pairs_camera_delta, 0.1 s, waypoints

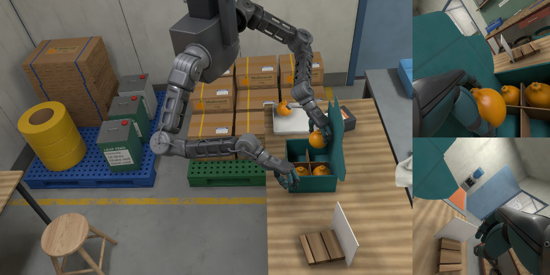R 307 179 1334, 35 87 35, 82 -10 -56, 14, tips 15 32 124, 24 61 126, 7 61 125, -10 40 66. L 509 -1 1613, 25 79 56, -49 -40 78, 71, tips 15 0 125, 24 -86 126, 6 -86 125, -10 -43 56. Base. Camera 2227, -15 -70 -69

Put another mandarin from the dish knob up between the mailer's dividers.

R: position x=+1 y=+0 z=+0 grip=+1 thumb thumb_x=+0 thumb_y=+0 thumb_z=+0 index index_x=+0 index_y=+0 index_z=+0 middle middle_x=+0 middle_y=+0 middle_z=+0 ring ring_x=+0 ring_y=+0 ring_z=-1 | L: position x=+13 y=+33 z=+34 rotation rx=-0.1 ry=+0.0 rz=+0.0 grip=-14 thumb thumb_x=+0 thumb_y=-16 thumb_z=+0 index index_x=-1 index_y=+8 index_z=+0 middle middle_x=+0 middle_y=+7 middle_z=-1 ring ring_x=+0 ring_y=+0 ring_z=+1 | base forward=+0 left=+0 turn_left=+0.0
